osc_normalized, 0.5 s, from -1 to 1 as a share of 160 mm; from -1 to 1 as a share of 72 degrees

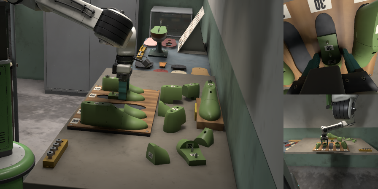R 431 359 33, 0 0 -100, -71 71 0, 69. Base. Camera 1746 -655 566, -73 61 -31, 63 78 5

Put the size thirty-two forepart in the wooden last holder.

[0.361, -0.088, 0.395, -0.002, 0.005, -0.123, -0.69, 0.000, 0.000, 0.000]
